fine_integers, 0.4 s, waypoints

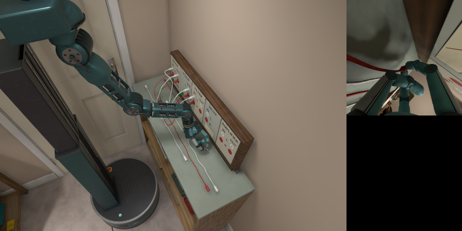R 520 -244 878, 33 -71 -61, 26 -56 79, 21, tips 0 30 105, 11 6 150, -13 7 152. Base. Camera 151 -727 1864, 23 59 -77, 92 -39 -2
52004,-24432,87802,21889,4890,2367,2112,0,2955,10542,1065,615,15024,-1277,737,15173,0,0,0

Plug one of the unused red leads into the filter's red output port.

49850,-32452,99284,19507,3774,2339,615,0,2951,10609,-453,-265,14068,474,-235,14106,12,0,1
